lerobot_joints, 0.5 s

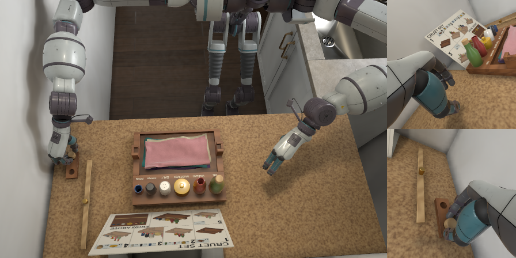R joints 63 93 -46 94 68 -48 42, 644 -741 44, 1 1 -100, 88 -47 0, 19, tips 21 32 153, 30 73 154, 6 69 154. L joints 133 50 -113 121 48 -33 57, 710 40 132, 23 -19 -95, -72 62 -30, 40, tips 21 -28 153, 30 -88 155, 6 -88 154. Torso joints 436. Base. Camera 1051 -296 1214, -41 4 -91, 2 100 3
{"right_j1.pos": 63.0, "right_j2.pos": 92.6, "right_j3.pos": -46.5, "right_j4.pos": 94.3, "right_j5.pos": 68.0, "right_j6.pos": -48.1, "right_j7.pos": 41.7, "right_grip.pos": 16, "right_thumb_x.pos": 21.3, "right_thumb_y.pos": 31.7, "right_thumb_z.pos": 152.8, "right_index_x.pos": 30.4, "right_index_y.pos": 73.2, "right_index_z.pos": 154.4, "right_middle_x.pos": 6.1, "right_middle_y.pos": 68.8, "right_middle_z.pos": 153.9, "left_j1.pos": 133.3, "left_j2.pos": 49.9, "left_j3.pos": -113.0, "left_j4.pos": 120.8, "left_j5.pos": 48.4, "left_j6.pos": -32.9, "left_j7.pos": 56.7, "left_grip.pos": 33, "left_thumb_x.pos": 21.0, "left_thumb_y.pos": -28.2, "left_thumb_z.pos": 153.0, "left_index_x.pos": 29.8, "left_index_y.pos": -88.2, "left_index_z.pos": 154.7, "left_middle_x.pos": 6.0, "left_middle_y.pos": -88.1, "left_middle_z.pos": 154.1, "t1.pos": 436.3, "forward.pos": 0.0, "left.pos": 0.0, "turn_left.pos": 0.0}

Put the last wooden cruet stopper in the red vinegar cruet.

{"right_j1.pos": 63.7, "right_j2.pos": 93.2, "right_j3.pos": -45.1, "right_j4.pos": 94.6, "right_j5.pos": 69.3, "right_j6.pos": -49.9, "right_j7.pos": 40.6, "right_grip.pos": 3, "right_thumb_x.pos": 22.3, "right_thumb_y.pos": 43.2, "right_thumb_z.pos": 150.6, "right_index_x.pos": 29.7, "right_index_y.pos": 64.2, "right_index_z.pos": 151.4, "right_middle_x.pos": 6.5, "right_middle_y.pos": 65.0, "right_middle_z.pos": 152.2, "left_j1.pos": 133.2, "left_j2.pos": 49.9, "left_j3.pos": -113.0, "left_j4.pos": 120.8, "left_j5.pos": 48.4, "left_j6.pos": -32.9, "left_j7.pos": 56.7, "left_grip.pos": 33, "left_thumb_x.pos": 21.2, "left_thumb_y.pos": -28.5, "left_thumb_z.pos": 153.0, "left_index_x.pos": 29.7, "left_index_y.pos": -87.4, "left_index_z.pos": 154.7, "left_middle_x.pos": 6.0, "left_middle_y.pos": -87.8, "left_middle_z.pos": 154.1, "t1.pos": 436.4, "forward.pos": 0.1, "left.pos": 0.0, "turn_left.pos": 0.0}
